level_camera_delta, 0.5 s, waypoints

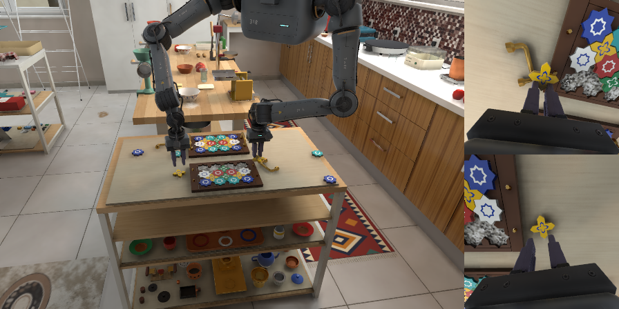R -215 723 1134, 0 100 0, -94 0 -33, 28. L 125 717 1201, 0 100 0, -97 0 -22, 15. Base. Camera 785, 1 51 86, 100 -2 0

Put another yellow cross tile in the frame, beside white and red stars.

R493509502500498500500 L410508470500506500495 B500500500
